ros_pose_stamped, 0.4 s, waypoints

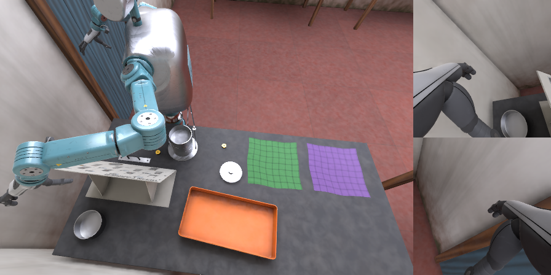R 421 -269 220, 0 -1 -100, 94 35 0, 96, tips 15 -33 110, 21 125 110, 4 127 111. L 331 641 346, -1 -1 -100, -95 -31 1, 96, tips 15 34 109, 22 -128 109, 4 -128 111. Base. Camera -167 843 965, -5 -51 -86, -100 7 2
right_pose: {position: {x: 0.4210, y: -0.2689, z: 0.2204}, orientation: {x: 0.572, y: 0.820, z: -0.002, w: 0.004}}
right_gripper: {position: 0.0960}
right_thumb: {thumb_x: 0.0152, thumb_y: -0.0327, thumb_z: 0.1098}
right_index: {index_x: 0.0213, index_y: 0.1255, index_z: 0.1105}
right_middle: {middle_x: 0.0039, middle_y: 0.1265, middle_z: 0.1115}
left_pose: {position: {x: 0.3309, y: 0.6408, z: 0.3457}, orientation: {x: 0.808, y: -0.589, z: -0.001, w: 0.006}}
left_gripper: {position: 0.0960}
left_thumb: {thumb_x: 0.0154, thumb_y: 0.0337, thumb_z: 0.1087}
left_index: {index_x: 0.0217, index_y: -0.1277, index_z: 0.1092}
left_middle: {middle_x: 0.0036, middle_y: -0.1276, middle_z: 0.1106}
base: {forward: 0.0000, left: 0.0000, turn_left: 0.000}

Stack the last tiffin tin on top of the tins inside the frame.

right_pose: {position: {x: 0.4212, y: -0.2686, z: 0.2204}, orientation: {x: 0.572, y: 0.820, z: -0.002, w: 0.004}}
right_thumb: {thumb_x: 0.0151, thumb_y: -0.0324, thumb_z: 0.1102}
right_index: {index_x: 0.0212, index_y: 0.1255, index_z: 0.1104}
right_middle: {middle_x: 0.0040, middle_y: 0.1260, middle_z: 0.1119}
left_pose: {position: {x: 0.3313, y: 0.6973, z: 0.2721}, orientation: {x: 0.813, y: -0.581, z: -0.027, w: 0.037}}
left_thumb: {thumb_x: 0.0156, thumb_y: 0.0336, thumb_z: 0.1087}
left_index: {index_x: 0.0217, index_y: -0.1275, index_z: 0.1093}
left_middle: {middle_x: 0.0036, middle_y: -0.1277, middle_z: 0.1110}
base: {forward: -0.0001, left: 0.0000, turn_left: 0.000}
